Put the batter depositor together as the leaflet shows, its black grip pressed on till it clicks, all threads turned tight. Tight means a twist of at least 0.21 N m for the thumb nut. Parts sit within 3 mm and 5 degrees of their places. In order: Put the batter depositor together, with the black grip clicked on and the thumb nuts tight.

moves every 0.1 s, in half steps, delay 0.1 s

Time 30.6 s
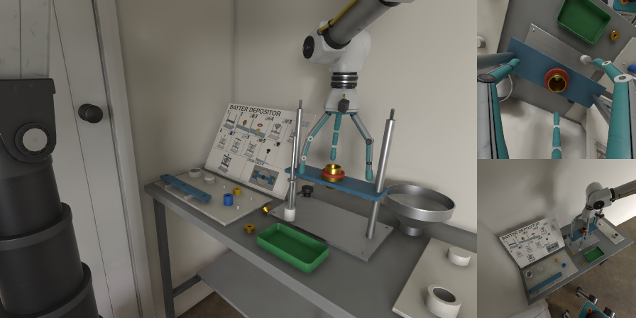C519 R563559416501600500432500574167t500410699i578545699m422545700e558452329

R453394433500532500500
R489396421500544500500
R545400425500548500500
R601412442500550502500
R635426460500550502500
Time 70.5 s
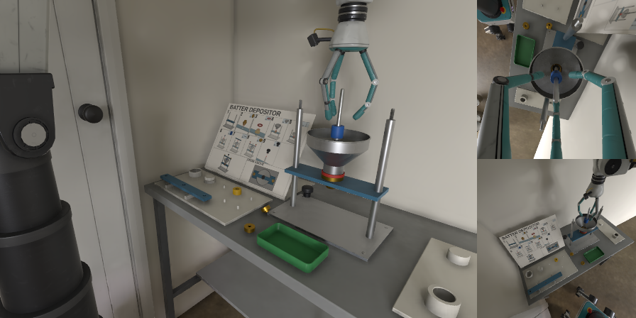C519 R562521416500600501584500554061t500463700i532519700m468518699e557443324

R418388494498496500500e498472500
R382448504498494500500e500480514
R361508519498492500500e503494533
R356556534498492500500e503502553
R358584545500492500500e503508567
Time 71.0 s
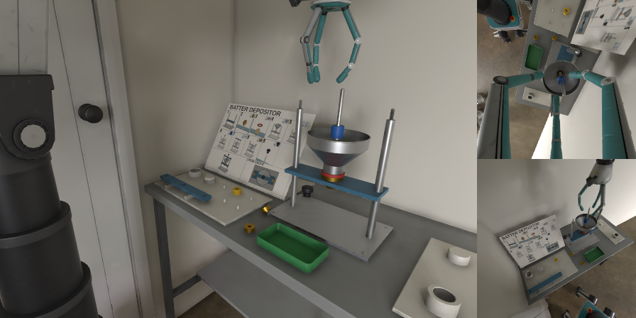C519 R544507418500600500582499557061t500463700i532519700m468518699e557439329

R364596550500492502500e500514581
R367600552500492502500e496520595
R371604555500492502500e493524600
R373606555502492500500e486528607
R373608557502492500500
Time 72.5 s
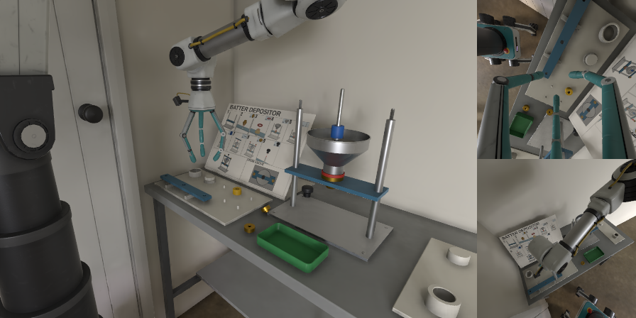C519 R468570455500600499572501569061t500463700i532519700m468518699e528467399

R417580549504496501500
R444566531
R467552517502498500500
R485534508
R493516503
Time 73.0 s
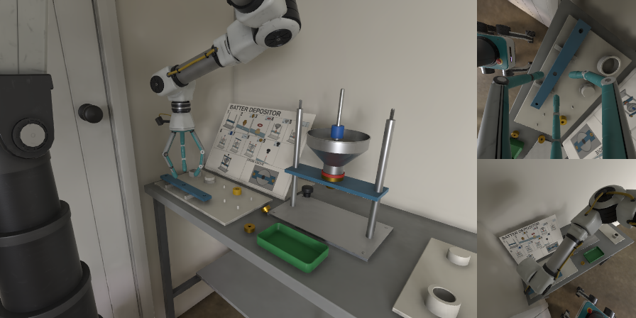C519 R454585463500600499571500571061t500463700i532519700m468518699e516476406

hold
hold
hold
R498518500
R498538500502502500500
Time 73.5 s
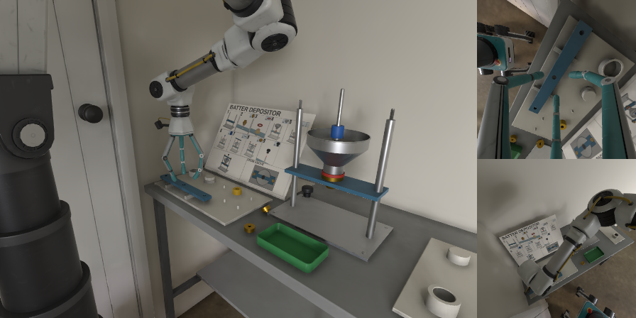C519 R454587464500600500570500571061t500463700i532519700m468518699e515477406

R498550500
R498546500
R500530500
hold
R498504500
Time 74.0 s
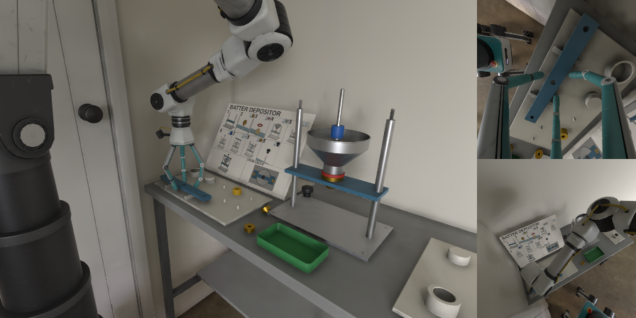C519 R454595464500600500571500570061t500463700i532519700m468518699e513482406

hold
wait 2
Rt500506500i495497500m505498500
Rt500512500i490494500m510495500
Rt500513500i489494500m510494500
Rt500506500i491495500m509494500
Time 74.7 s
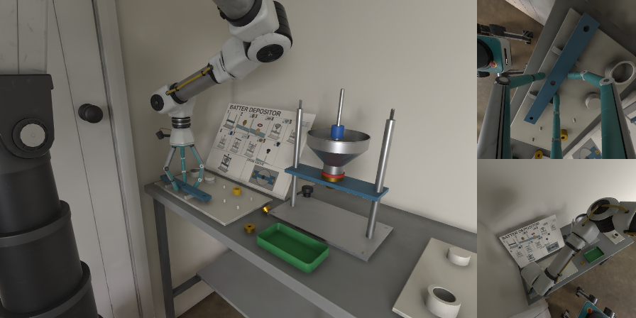C519 R454596464500600501571500570045t500471700i525515700m475515699e513482406

Rt500500499i500500499m504497500
Ri502500499m504497500
Rt500507498i495496498m503497498
Rt500513498i487491497m510493497
Rt500518496i481488495m516489494
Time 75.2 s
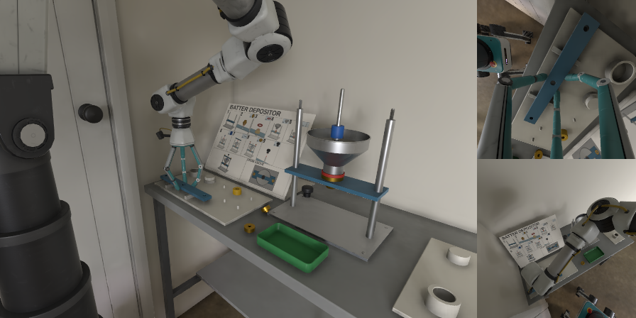C519 R454596464500600501571500570037t500473700i519513699m480514699e513482406

Rm516488494
Rt500518495i490488496m511488495
Rt500517496i495488497m506488497
Rt500517495i496487496m505487497
hold
R498496498i496486496m504486497
R498494498e501490504
R498482498i497486497m503487497
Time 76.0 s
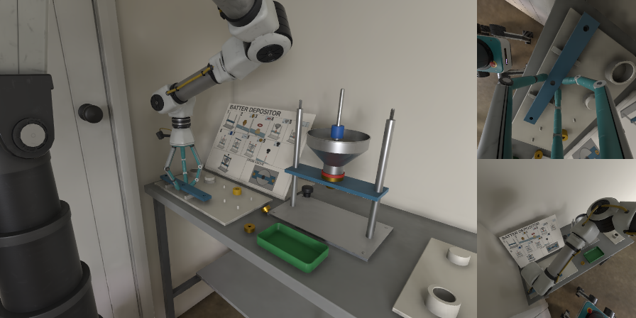C519 R454596464500600501571500570029t500472699i513512698m486512698e513482406

R500464498
R514442490i490490496m510491496
R534422479
R559406461
R584392447498500500500e595426441
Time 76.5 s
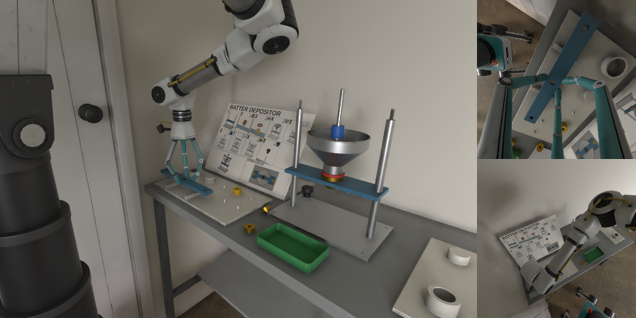C519 R457587462500600501571499570028t500473699i512512697m488512697e521475403

R600386436t500517496i492488496m507489496e602418426
R611382432e602414412
R614384428
R618384429
R617386431
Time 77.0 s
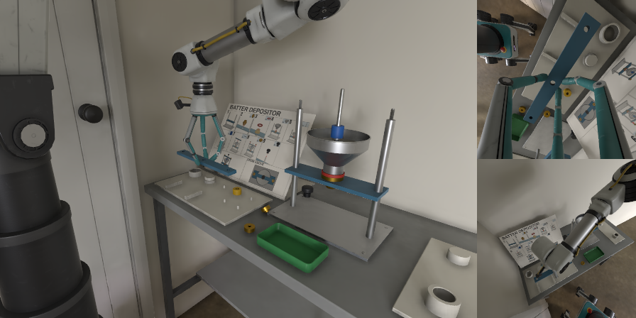C519 R479564449500600501571500570028t500472699i511512697m488512697e541459385

R619386433i493487496m506489497e572432374
R618386437498500502500e560432376
R622384440
R621384444
R623382446m505488497
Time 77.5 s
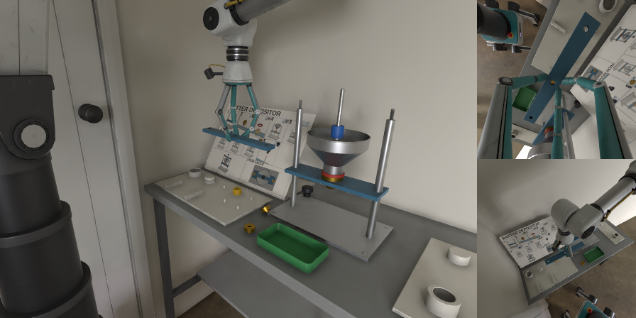C519 R504542437499600501571500570028t500472699i512512697m488512697e554446359

R622382450
R624382452496500499500
R625384454e508468408
R627384455
R632390453i494487496
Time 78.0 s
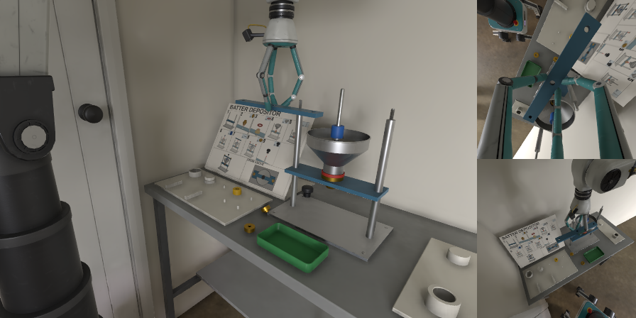C519 R530519427499600500571501570028t500472700i511511697m488511697e557439338

R636394454
R633418458498500500500
R621448466
R597482476e500500478
R567506485i495486496m505489497
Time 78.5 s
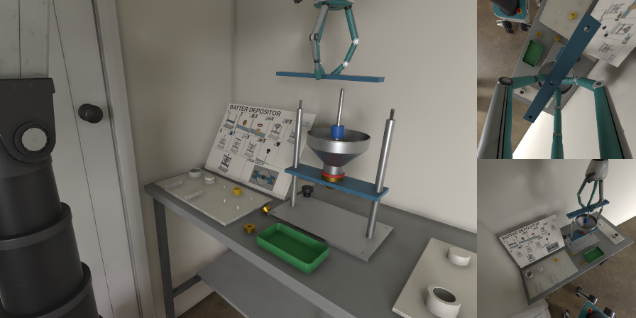C519 R557503419498600499571502570028t500472700i511511697m488511697e557439328

R538520490
R515522494
R503518496
hold
hold
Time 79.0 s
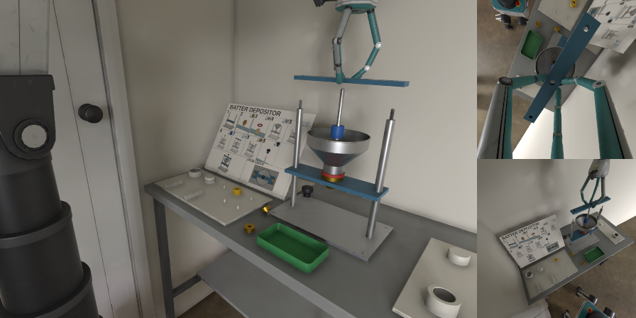C519 R564507417498600499571502570028t500472700i511511697m488511697e557439327

Rm504489497
hold
hold
Ri496486497m503489497
hold
hold
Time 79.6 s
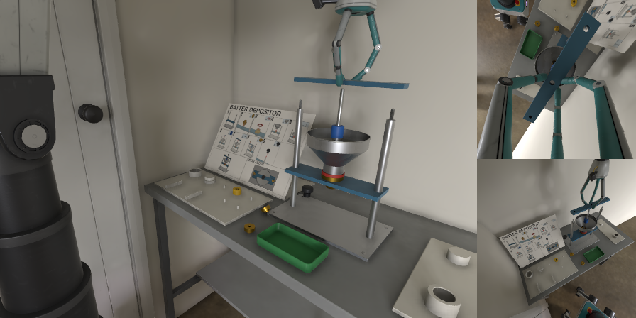C519 R564507418499600499571502570028t500471700i512511697m488511697e557439327

hold
R494496499
R494500501498498498500
R494506501499496496500
R496510501
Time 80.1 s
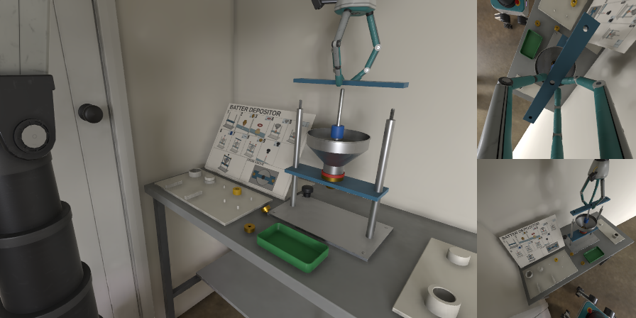C519 R564508418500600498570501571028t500471700i512511697m488511697e557439327

R496510499
R496510499t500519495i496486497m502489498
R496510497
R496510497
R496510497
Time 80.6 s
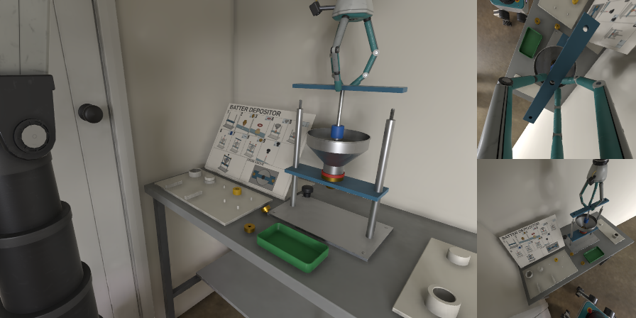C519 R564511418500600498570501572028t500471700i512511698m487511697e557440327

R496510499
R496510499
R496510499
R496510499
R496510497
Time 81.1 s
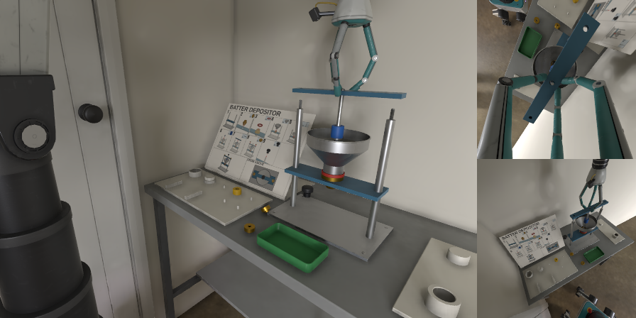C519 R564514418500600498570501572028t500471700i512511698m487511697e557441327

R496510497
R496510499i497486497m501488498
R496510499
R496510499
R498510500
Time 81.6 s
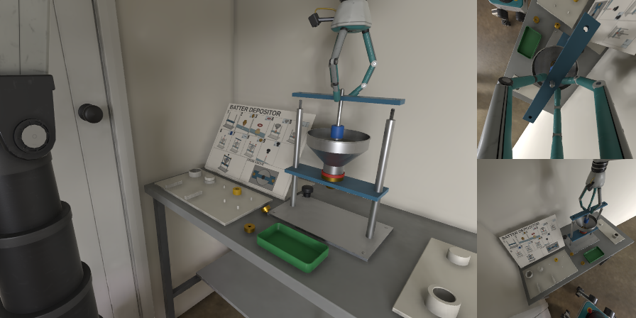C519 R563516418500600498570501572028t500471700i512511698m487510697e558442327

R498510498
R496510497
R496510497
R496510499
R496510499
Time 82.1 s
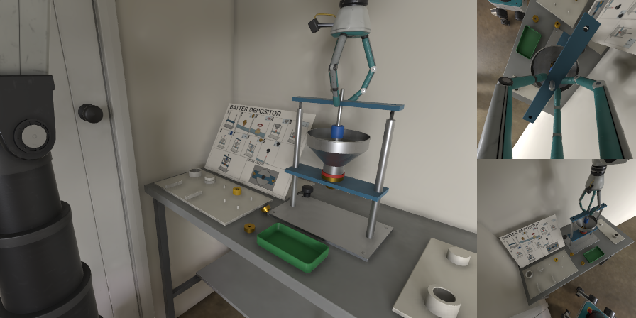C519 R564519418500600498570501572028t500471700i512511698m487510697e558442327

R496510499
R496510499
R496510497
R496510497
R496510497
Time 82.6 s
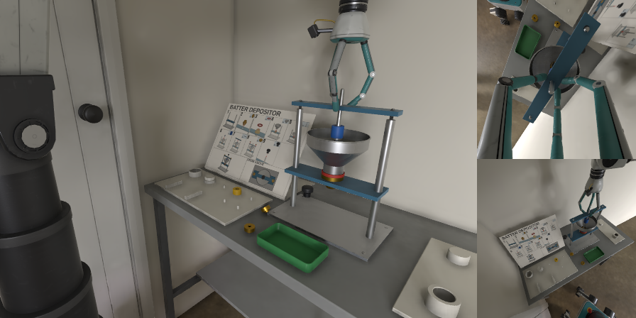C519 R564522418500600498570501572028t500471700i512511698m487510697e558443327

R496510499
R496508499
hold
hold
hold
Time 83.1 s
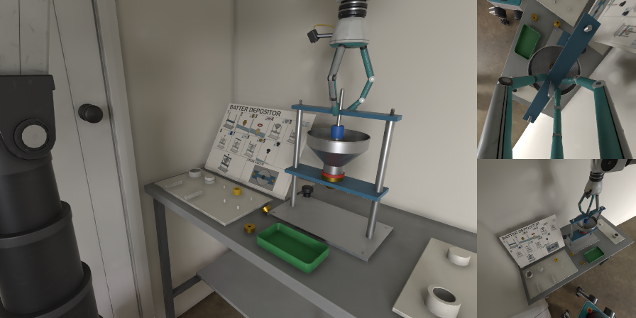C519 R564524418500600498570501572028t500471700i512511698m487511698e558444327

Rt500515497i496492498m502493499
Rt500505499i499496499m500497499
Rt500499500i501500500m499500500
Rt500499500i502500500m499500500
Rt500498500i502500500m498500500
Rt500498500i503501500m497501500
Rt500495500i508503501m492503501
Rt500493499i517506501m485506501
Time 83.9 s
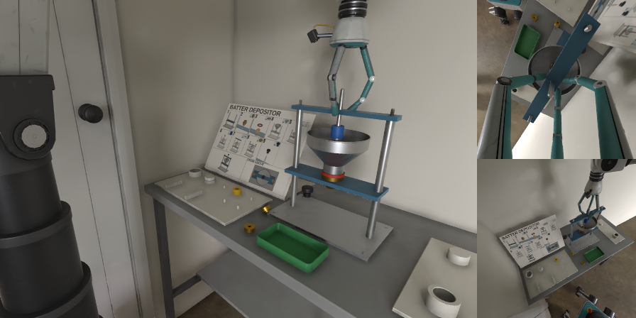C519 R564524418500600498570501572035t500468700i514513698m484512698e558444327

Rt500496499i514504501m488505501
Rt500501500
Rm498500501
R496488497
R496474497t500501500m499499501
